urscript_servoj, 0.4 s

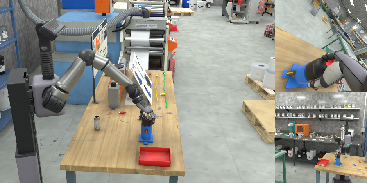R joints 145 -10 -6 99 -40 -29 88, 554 -216 121, 1 0 -100, 62 -79 1, 65, tips 12 1 104, 20 78 105, 5 78 105, -9 34 56. Torso joints 774. Base. Camera 83 -1622 945, 26 88 -40, 96 -27 2
servoj([2.5286, -0.1723, -0.1046, 1.7362, -0.7030, -0.5026, 1.5372])
rq_move(50)
set_thumb([0.012, 0.001, 0.104])
set_index([0.020, 0.078, 0.105])
set_middle([0.005, 0.078, 0.105])
set_ring([-0.009, 0.034, 0.056])
set_torso([0.774])
set_base([0.000, 0.000, 0.0000])

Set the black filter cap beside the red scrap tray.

servoj([2.2200, -0.2034, -0.1598, 1.1705, -0.3472, -1.3451, 2.1043])
set_thumb([0.013, 0.001, 0.104])
set_base([0.000, 0.000, 0.0004])
